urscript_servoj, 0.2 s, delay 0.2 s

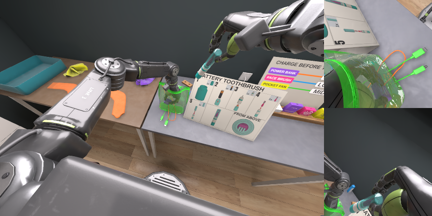R joints 92 36 -51 126 58 -86 51, 452 -48 464, 44 19 -87, 75 45 48, 17, tips 14 29 124, 23 60 125, 6 62 125, -10 43 56, -22 42 51. L joints 89 13 -111 55 109 -65 -54, 567 107 83, 2 47 -89, 3 88 47, 25, tips 16 -25 124, 23 -61 124, 5 -70 126, -10 -43 56, -22 -41 51. Torso joints 454. Base. Camera 97 20 616, 59 17 -79, 27 -96 0
servoj([1.5976, 0.6317, -0.8974, 2.1992, 1.0038, -1.5018, 0.8913]) # right
rq_move(211) # right
set_thumb([0.014, 0.029, 0.124]) # right
set_index([0.023, 0.060, 0.125]) # right
set_middle([0.006, 0.062, 0.125]) # right
set_ring([-0.010, 0.043, 0.056]) # right
set_little([-0.022, 0.042, 0.051]) # right
servoj([1.5448, 0.2340, -1.9449, 0.9668, 1.9057, -1.1405, -0.9477]) # left
rq_move(188) # left
set_thumb([0.016, -0.025, 0.124]) # left
set_index([0.023, -0.061, 0.124]) # left
set_middle([0.005, -0.070, 0.126]) # left
set_ring([-0.010, -0.043, 0.056]) # left
set_little([-0.022, -0.041, 0.051]) # left
set_torso([0.454])
set_base([0.000, 0.000, 0.0000])

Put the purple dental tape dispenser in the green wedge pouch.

servoj([1.5937, 0.6335, -0.8985, 2.2043, 0.9999, -1.5002, 0.8937]) # right
rq_move(250) # right
set_thumb([0.016, 0.050, 0.117]) # right
set_index([0.021, 0.050, 0.122]) # right
set_middle([0.006, 0.050, 0.120]) # right
set_little([-0.021, 0.041, 0.052]) # right
servoj([1.4829, 0.1357, -1.9977, 0.8456, 1.8994, -1.1167, -0.9566]) # left
rq_move(228) # left
set_thumb([0.016, -0.043, 0.119]) # left
set_index([0.022, -0.056, 0.123]) # left
set_middle([0.006, -0.058, 0.122]) # left
set_little([-0.021, -0.041, 0.051]) # left
set_torso([0.455])
set_base([0.000, 0.000, -0.0001])
